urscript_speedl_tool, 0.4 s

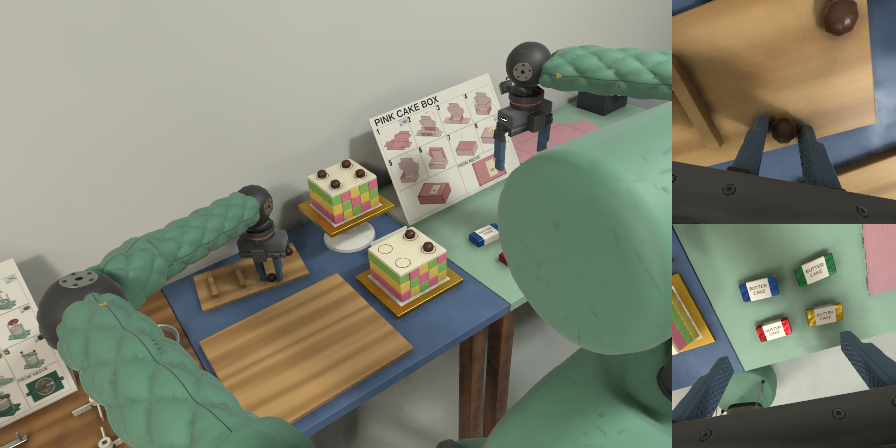R 338 619 1064, 0 100 0, 89 0 46, 110. L -265 838 999, 0 100 0, 99 0 -15, 32. Camera 1642, -7 58 81, 99 12 0

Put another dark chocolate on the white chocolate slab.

speedl(in_tool([0.000, 0.000, 0.000, 0.00, 0.00, 0.00]), a=5) # right
rq_move(1) # right
speedl(in_tool([0.000, 0.001, 0.002, 0.00, 0.00, 0.00]), a=5) # left
rq_move(205) # left
